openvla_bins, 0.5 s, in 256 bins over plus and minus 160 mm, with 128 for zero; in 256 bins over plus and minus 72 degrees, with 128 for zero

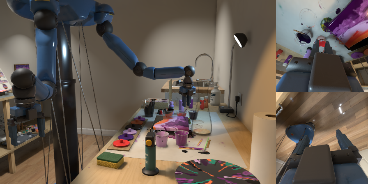R -412 171 827, 1 99 15, -58 13 -80, 94. L 319 82 1452, -1 95 32, -94 11 -33, 22. Base. Camera 426, -1 -99 -15

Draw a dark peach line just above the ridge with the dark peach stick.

128 128 128 128 128 128 255 128 152 137 128 128 128 59 128 128 128
